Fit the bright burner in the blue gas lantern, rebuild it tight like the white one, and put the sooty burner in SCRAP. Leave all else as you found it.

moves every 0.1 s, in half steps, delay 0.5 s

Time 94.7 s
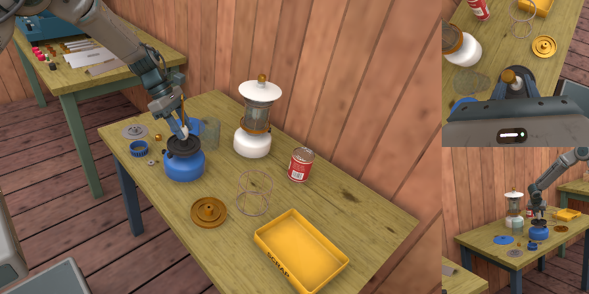C540 R483628423549584477458500409037e423522376

R500500500500500500497
hold
R500500500500500500497
hold
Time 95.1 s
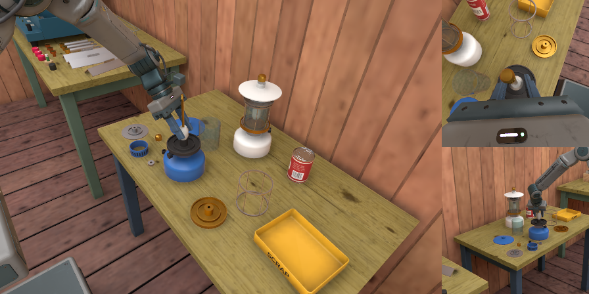C540 R483628423549584477458500409034e423522376

R500500500500500500497
hold
hold
R500500500500500500496
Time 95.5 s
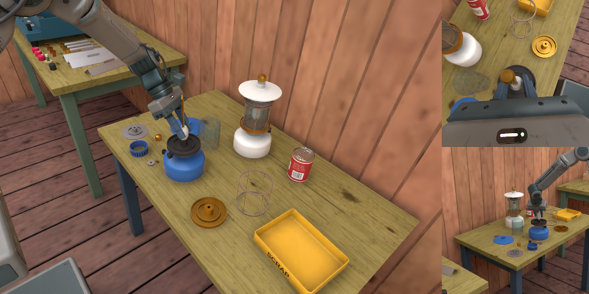C540 R483628423549584477458500409030e423522376

R500500500500500500509
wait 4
R500488500
R500472500
R500444500
R500422500
R500402500
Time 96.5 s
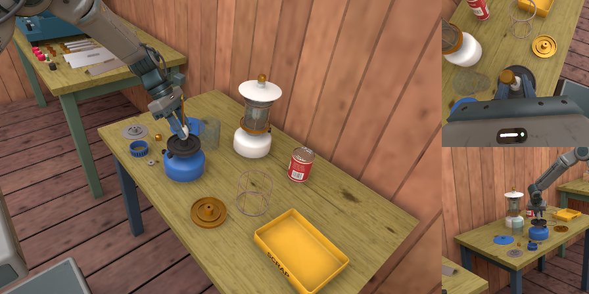C540 R483628423549584477458500409027e423522376

R500394500
R500390500
R502392500
R502406500
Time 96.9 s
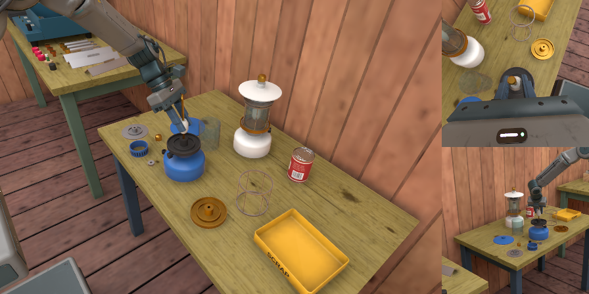C540 R483622423549584477458500409027e421519374

R500426502
R495458511e498498493
R492490525500496500500
R488528540500488500500
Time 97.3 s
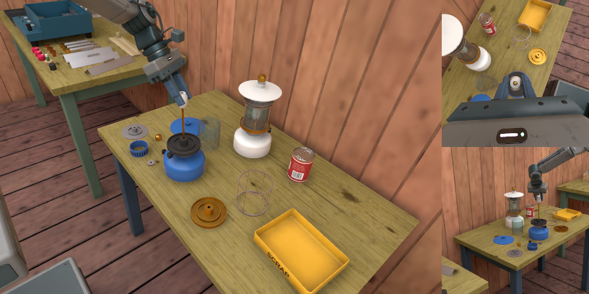C540 R483597422549584477458500409027e415511368

R481554551500482500500
R478578556500480500500
R479590559500480500500
R480596555500478500500
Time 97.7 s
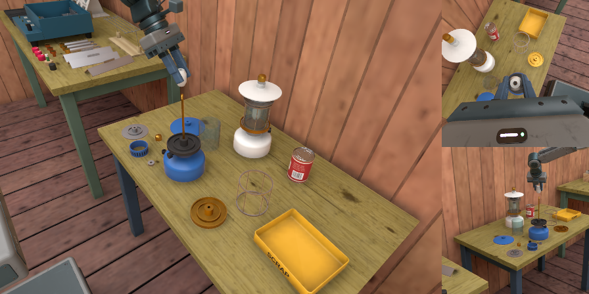C540 R482584424549584478458500409027e412508364

R481598549500478500500
R480600545500478500500
R483604541502478500500
R484604539502478500500
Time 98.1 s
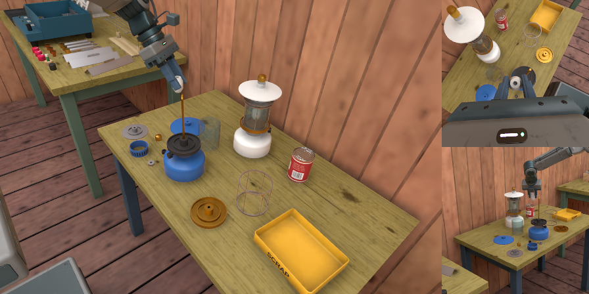C540 R478597435551584483470499405027e414512370

R484602537500480500500
R485604535500480500500
R488604530500482500500e518558542
R493598519500488500500
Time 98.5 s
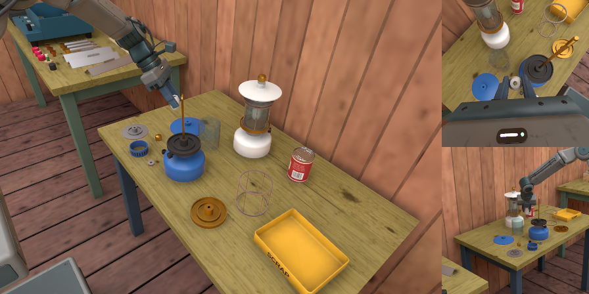C540 R474618445553584491485499401027e418520379

R495586511
R497562505
R498538501
R500518498
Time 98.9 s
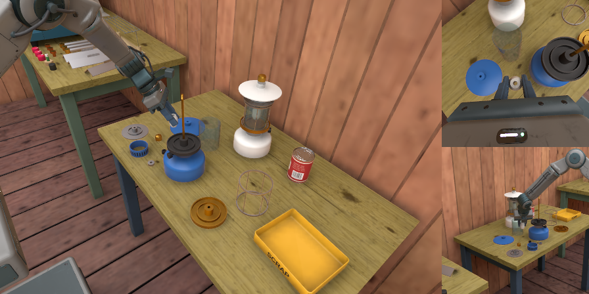C540 R471640453554584499500499400027e421531389

hold
hold
hold
hold
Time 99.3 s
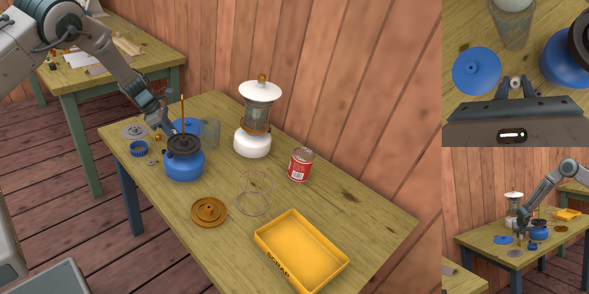C540 R470656455554584501503499400027e424542396

hold
R500502500
R500506500
R500510500
R500510500
R500500500
hold
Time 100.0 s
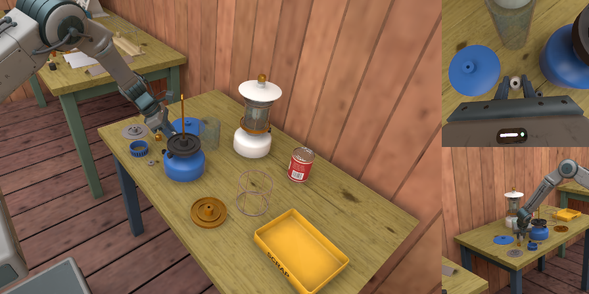C540 R470658455554584501503499400027e424543397

hold
hold
hold
hold
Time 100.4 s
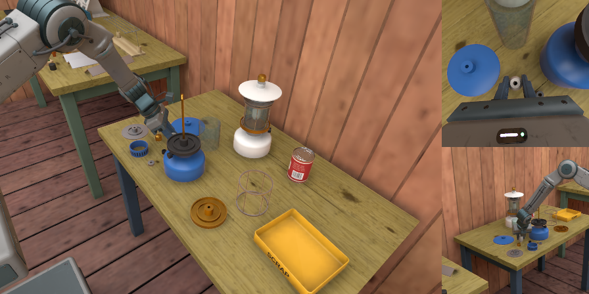C540 R470659455554584501503500400027e424544397

R500500500500500500511
hold
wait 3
R500492500
R500480500
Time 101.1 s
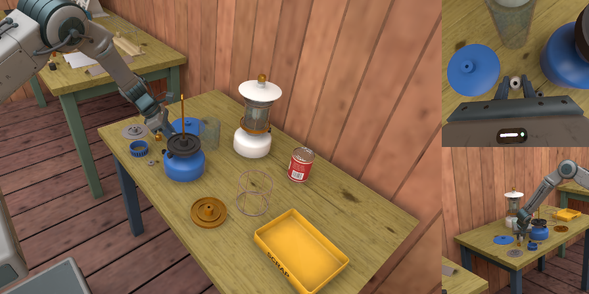C540 R470659455554584501503499400027e424544397

R502458499
R503438497
R505420489500508498500
R509408480500518494503
R513410466498526491500
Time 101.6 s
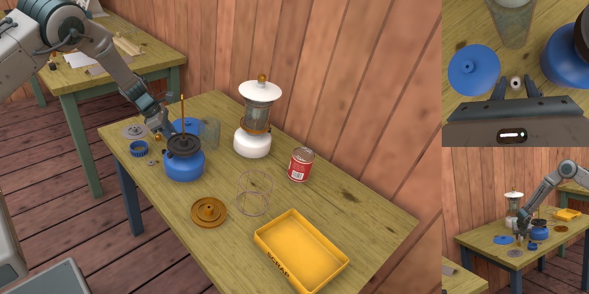C540 R470658455554584501503499400038e424544397

R515422450499530489500
R513442433497534489500
R509460422497534489500
R510476420497534489500
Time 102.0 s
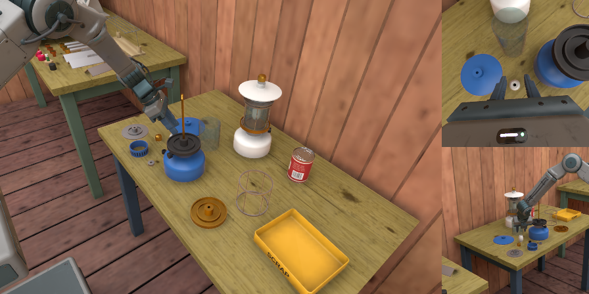C540 R471644453555584499499500400038e422536393

R512486419497534489500
R522496431498526491500e508492485
R535506443
R537508462
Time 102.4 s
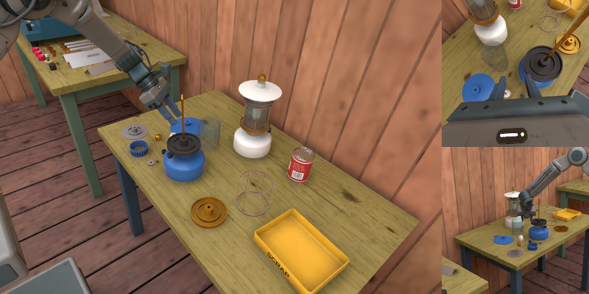C540 R474630444559580487480499402041e417527388

R526508480
R514504493
hold
hold
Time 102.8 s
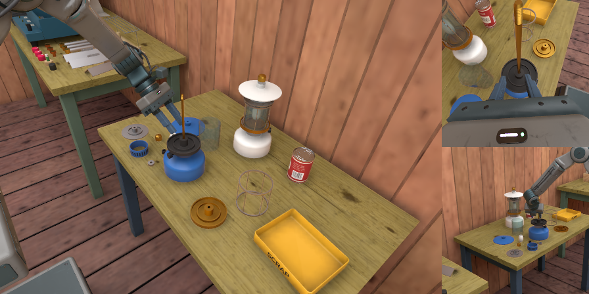C540 R477627427560575472458500409041e416523384

hold
hold
R500506502
R498516501
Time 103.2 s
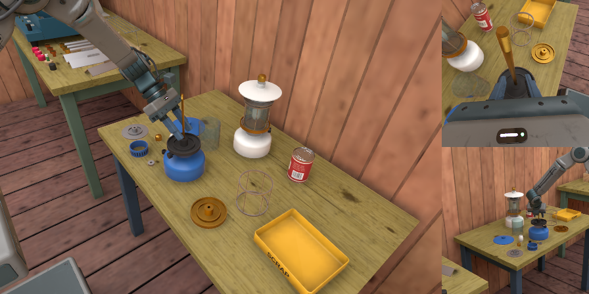C540 R483628422560575472458500409041e419523382

R498524501
R500526500
R500518500
R500508500
hold
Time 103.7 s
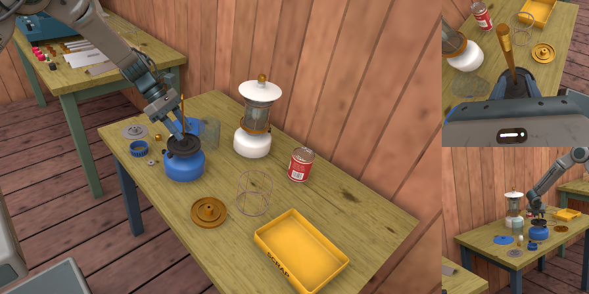C540 R482629423560575472458500409041e419523383

R500500500500500500479
hold
hold
hold
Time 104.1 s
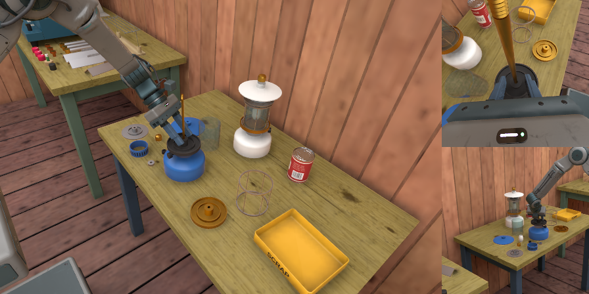C540 R482633423560575472458500409041e420526385

hold
R500500500500500500495
hold
hold
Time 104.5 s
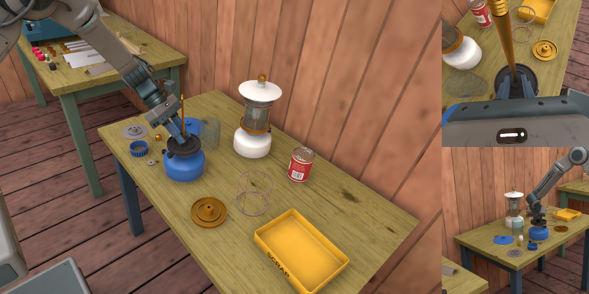C540 R482633423560575472458500409024e420526385

R500488500
R500472500
R500444500
R500422500
R500400500
R500392500
R500388500
R502388500
R500392500
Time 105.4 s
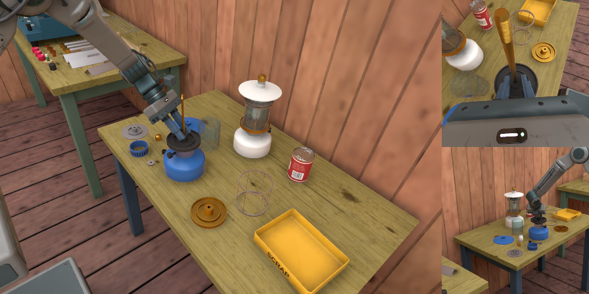C540 R482628423560575472458500409024e419523383

R502398500
R505418495
R514444487500502500500
R533474467500506500500
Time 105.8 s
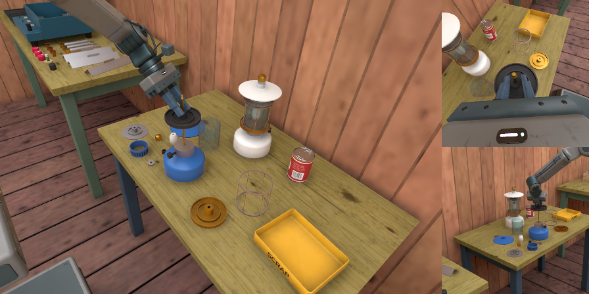C540 R482606423560575472458500409024e413514375

R552500449500508500500
R566520434500510500500
R572532429500510500500
R574538428500510498500e541516486
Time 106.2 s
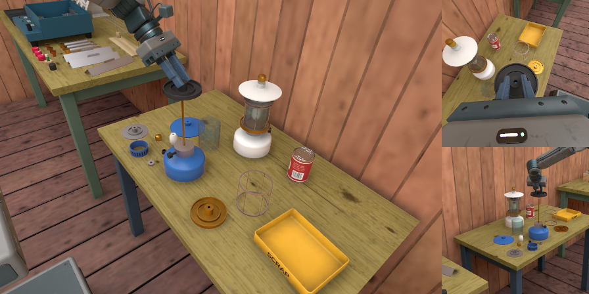C540 R482585423560575472458500409024e408508368

R574538426500510498500
R573538426500512500500
R572538427500512500500
R572542429498510500500
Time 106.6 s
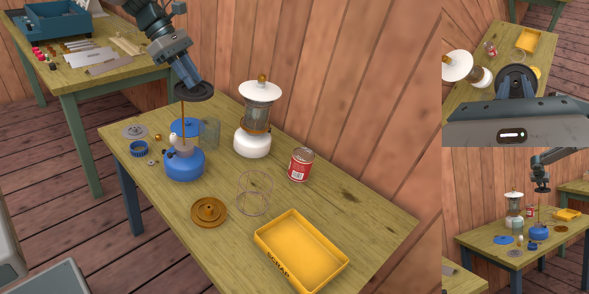C540 R492584413558575469453500412024e410507365

R571546431498510500500
R569552433500510500500
R566558434500510498500
R562562435500510498500
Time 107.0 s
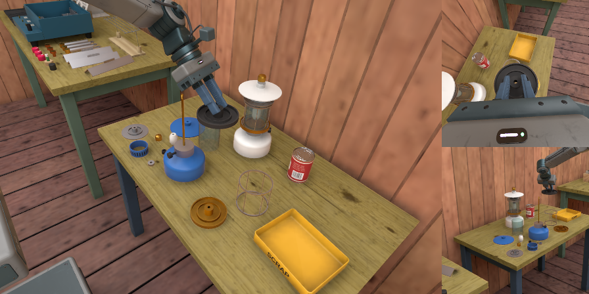C540 R508592398556575465446500416024e419511362

R560564441500510500500
R561564439500510500500
R560566441500510500500
R561568439500510498500
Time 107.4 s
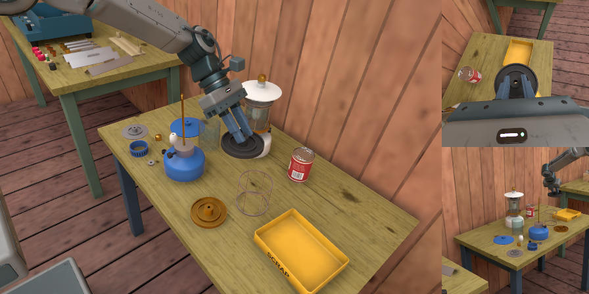C540 R521601385553575460440499420024e429518361

R560568441500510498500
R560566441500510500500
R558566442498512500500
R550566451498510500500
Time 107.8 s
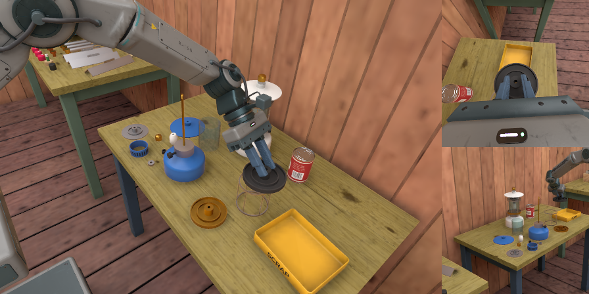C540 R535614372550575456434500425024e440529359

R538564462500506498500
R522548479
R509532490
R502512499
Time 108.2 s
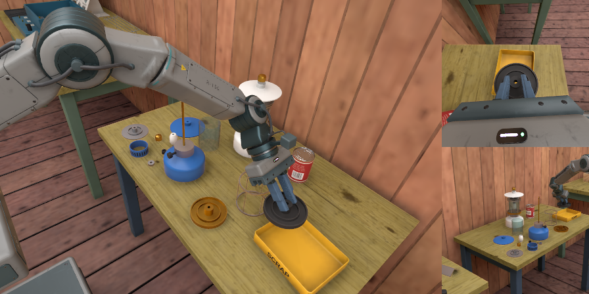C540 R548629359546575453429500430024e452544357

hold
R500498502
hold
hold
